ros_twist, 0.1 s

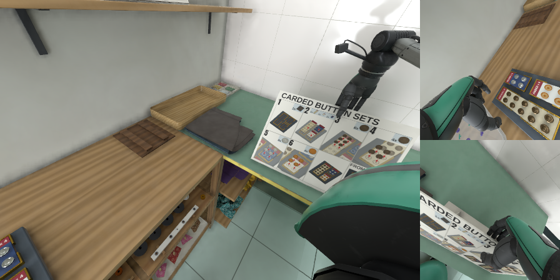R 307 -702 244, -20 45 -87, 35 -80 -50, 40, tips 15 20 124, 21 74 125, 4 74 125, -12 75 122, -27 77 109. L 384 380 161, 1 0 -100, -100 10 -1, 40, tips 15 -9 125, 15 -84 125, 7 -43 74, -10 -40 66, -21 -39 60. Base. Head -32 34. Camera 127 -47 512, 63 -44 -64, -53 -85 6

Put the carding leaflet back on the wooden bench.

right_twist: {linear: {x: 0.000, y: 0.000, z: 0.000}, angular: {x: 0.00, y: 0.00, z: 0.00}}
right_gripper: {position: 0.031}
right_thumb: {thumb_x: 0.000, thumb_y: 0.011, thumb_z: 0.000}
right_index: {index_x: 0.000, index_y: -0.010, index_z: 0.000}
right_middle: {middle_x: 0.000, middle_y: -0.012, middle_z: 0.000}
right_ring: {ring_x: 0.000, ring_y: -0.013, ring_z: 0.000}
right_little: {little_x: 0.000, little_y: -0.013, little_z: 0.000}
left_twist: {linear: {x: 0.000, y: 0.000, z: 0.000}, angular: {x: 0.00, y: 0.00, z: 0.00}}
left_gripper: {position: 0.040}
left_thumb: {thumb_x: 0.000, thumb_y: 0.000, thumb_z: 0.000}
left_index: {index_x: 0.000, index_y: 0.000, index_z: 0.000}
left_middle: {middle_x: 0.000, middle_y: 0.000, middle_z: 0.000}
left_ring: {ring_x: 0.000, ring_y: 0.000, ring_z: 0.000}
left_little: {little_x: 0.000, little_y: 0.000, little_z: 0.000}
cmd_vel: {linear: {x: 0.000, y: 0.000}, angular: {z: 0.00}}
head: {pan: 0.00, tilt: 0.00}
